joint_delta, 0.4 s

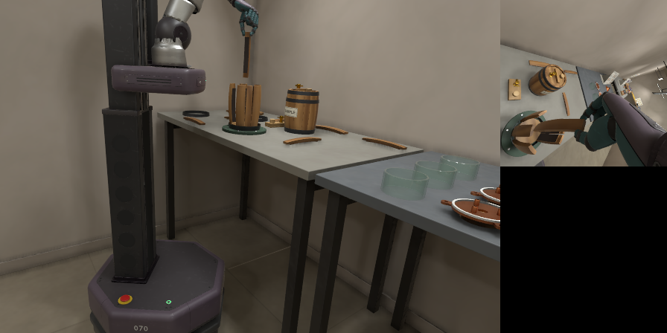R joints -39 26 48 83 126 -104 -85, 296 359 1216, -6 -32 -95, 97 -26 2, 8, tips 15 31 124, 15 63 125, 6 45 63, -10 43 56, -22 42 51. Torso joints 747. Base. Camera 331 -1135 1073, 1 96 -29, 100 1 6

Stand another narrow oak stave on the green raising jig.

R457591474391440477470492t502521493i504477491m500500500r500500500l501499501 B500500500
